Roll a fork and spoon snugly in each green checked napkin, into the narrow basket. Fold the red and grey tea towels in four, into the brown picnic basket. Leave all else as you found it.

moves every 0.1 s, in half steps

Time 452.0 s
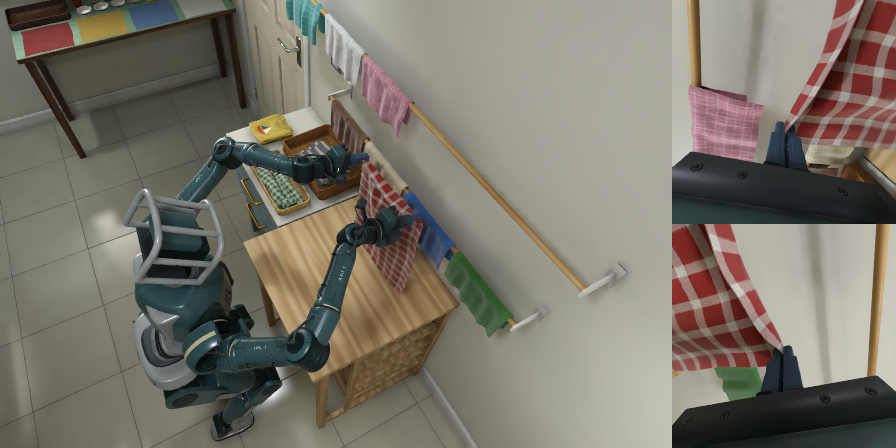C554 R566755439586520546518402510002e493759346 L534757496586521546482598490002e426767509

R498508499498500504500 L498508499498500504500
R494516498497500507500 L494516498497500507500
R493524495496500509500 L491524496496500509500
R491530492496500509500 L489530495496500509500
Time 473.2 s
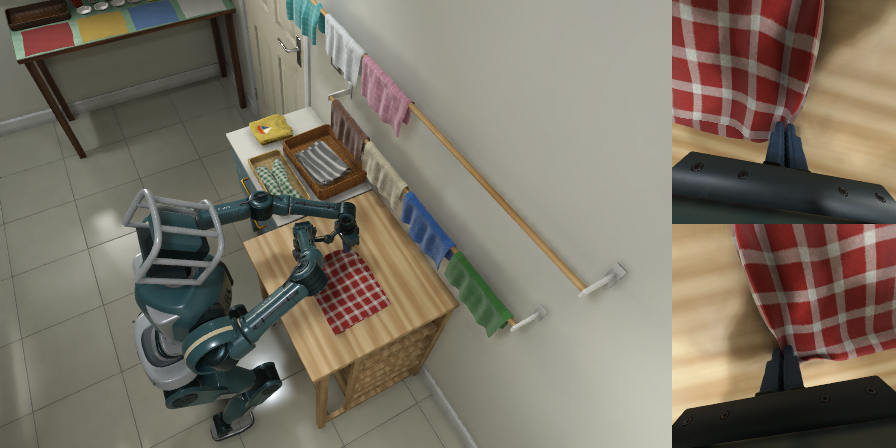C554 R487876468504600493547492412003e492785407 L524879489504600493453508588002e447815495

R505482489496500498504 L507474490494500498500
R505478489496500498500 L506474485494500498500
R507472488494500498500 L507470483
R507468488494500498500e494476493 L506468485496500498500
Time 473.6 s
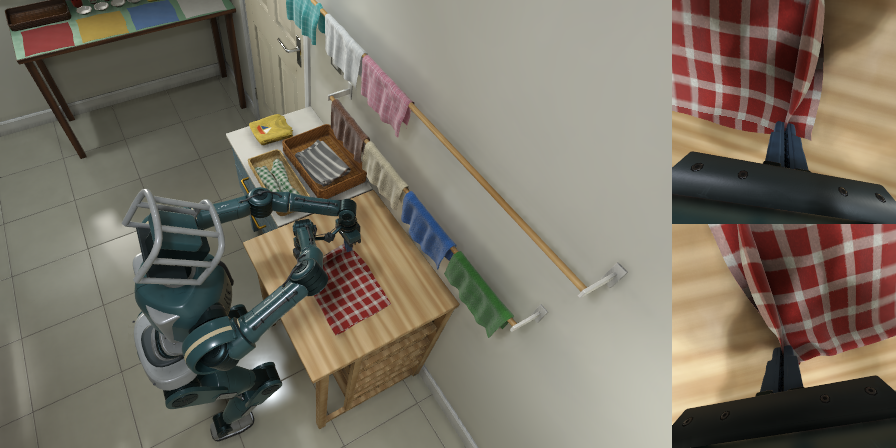C554 R488870466506599489547487413003e492782406 L526872486506599489453512587002e447812495

R508464482496496498500e497470486 L505462483494496498500
R511456474494492498500 L506454481495492496500
R514444467494492498500 L504444480497490497500
R514438462494492498500 L503440477496492498500
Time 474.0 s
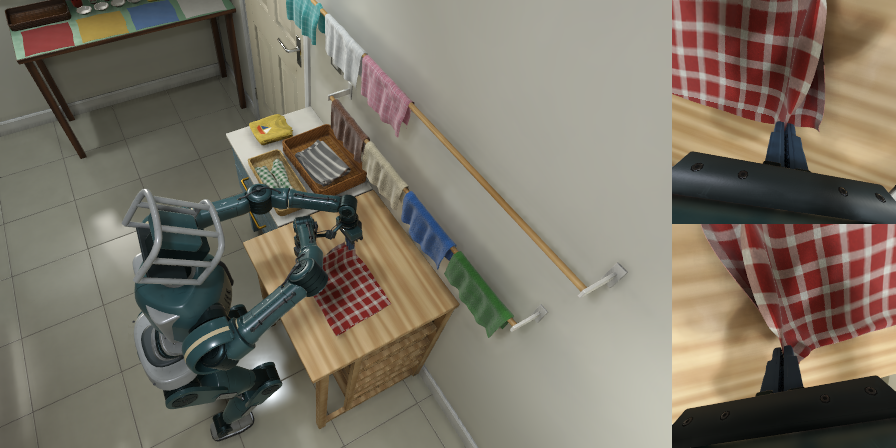C554 R490861461508599486550484415003e492775401 L527863482509599487450516585002e447808496

R516436461496490498500 L503436477494492498500
R514442462496490498500e499460461 L503442477494490498500
R513456471494492498500 L503456484494490498500
R508470482494492498500 L503470488496492498500
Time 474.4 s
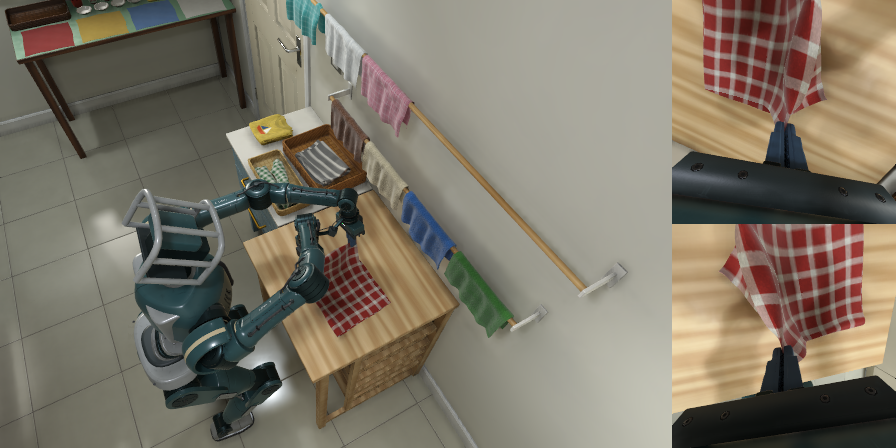C554 R493849453511598484556481419003e492767393 L527851478511598484444520581002e447803496

R504486491496494498500 L502486496498494499500
R502496496 L501496498
hold
hold
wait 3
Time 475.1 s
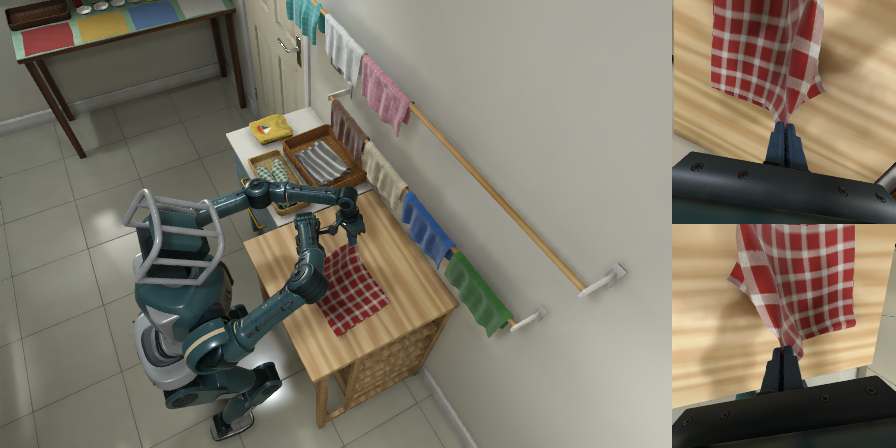C554 R494847452512598483558479421003e492766392 L528849477512598484442520579002e447802496

L502502501
hold
hold
hold
R498504504502502501500 L499500502500502500500
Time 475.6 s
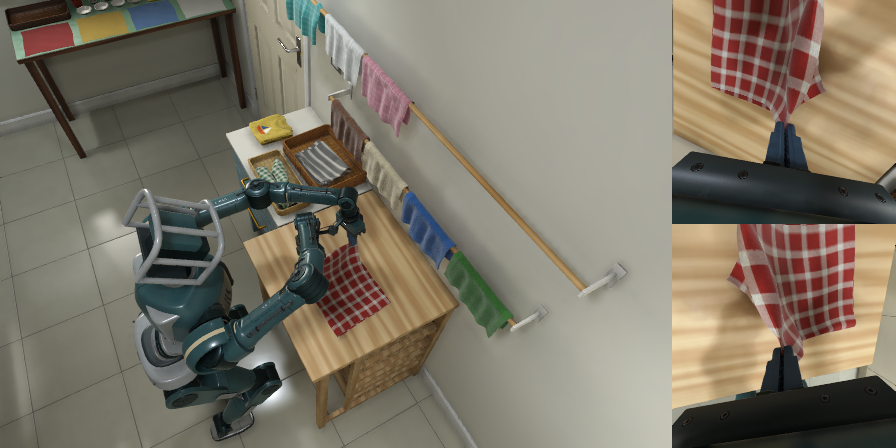C554 R494847452512598483558479421003e492766392 L528849477512598484442520579002e447802496

R497508507 L498502504
R495516513502502501500 L497504507502502501500
R492522518502504501500 L497506507502504501500
R491526522502504501500 L496508509502504501500
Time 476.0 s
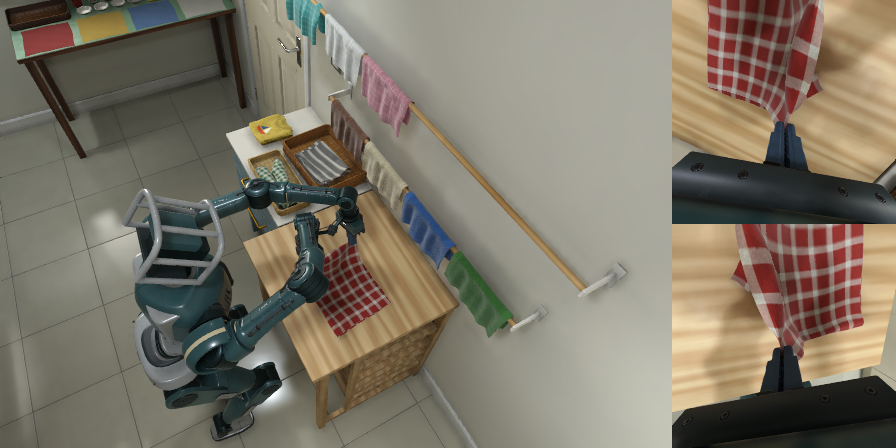C554 R493850454511598484556481419003e492768395 L527850479511598484444519581002e447802496

R491528522502504501500 L496510509502504501500
R491530522502502501500 L496510509504504502500
R492528523504502502500 L497510507
R492528518504504502500 L497510507501504503500
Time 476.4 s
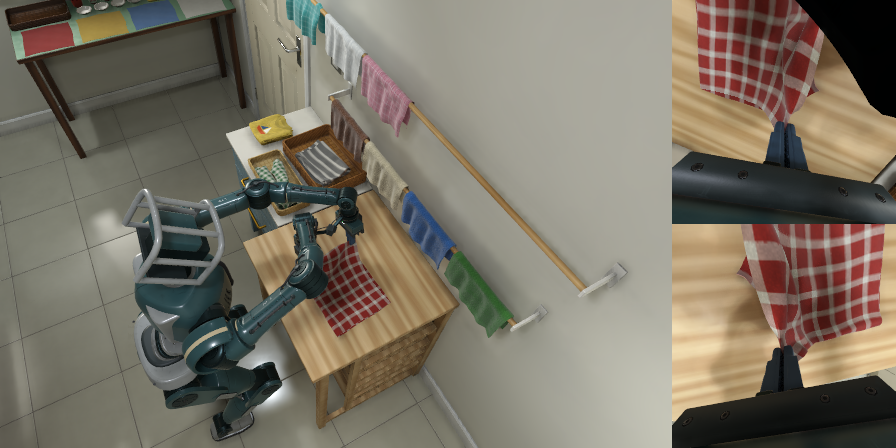C554 R491856459510598485554482418003e492773399 L527852480510598486446518582002e447803497

R492528518504504502500 L497512507501504503500
R492528518504504502500e494514519 L498514506502504501500
R493526517504504502500 L498516506502504501500
R493526517 L497518507502504501500
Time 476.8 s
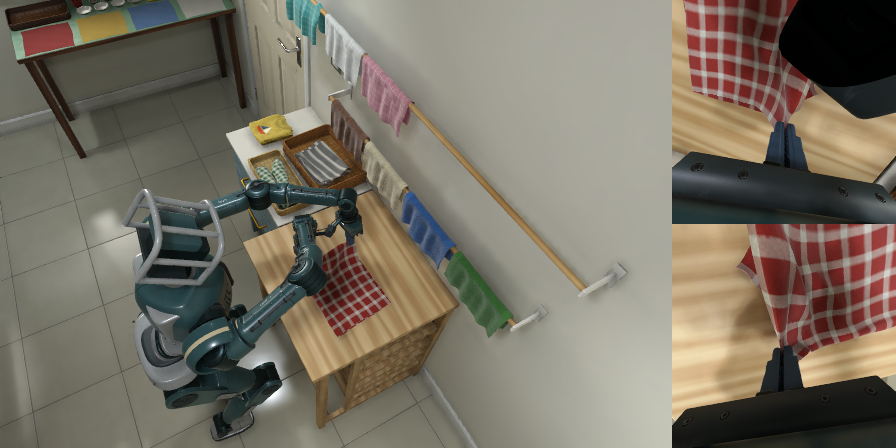C554 R489862463508599488552485416003e491776403 L526855482508599486448516584002e447805497

R494528515504502502500 L497520507504502502500e500500500
R494528515503504503500 L497522507504502502500
R495526513503504503500 L498520506502504501500
R495528513504504502500 L497524507502504501500
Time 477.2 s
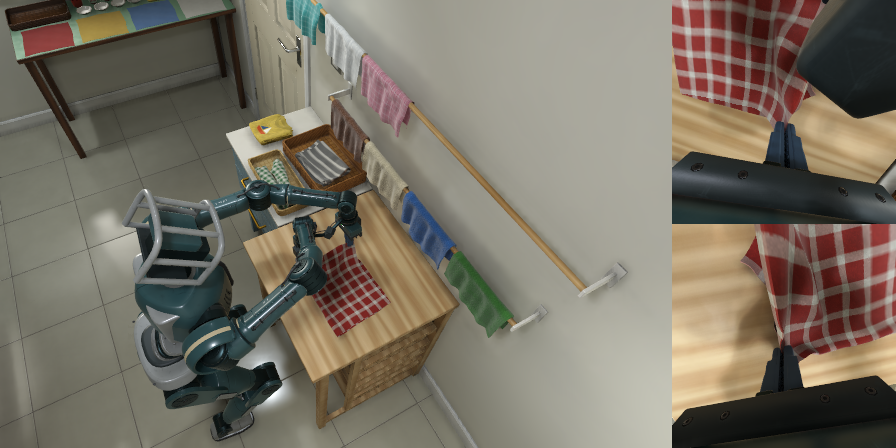C554 R488868466506599489550488414003e491780406 L525859483507599488450514586002e447806497

R495528511504504502500 L497528512502502501500
R495528511506502502500 L497530512504504502500
R496526509506502502500 L497528512
R495522507504504502500 L499524508502502501500
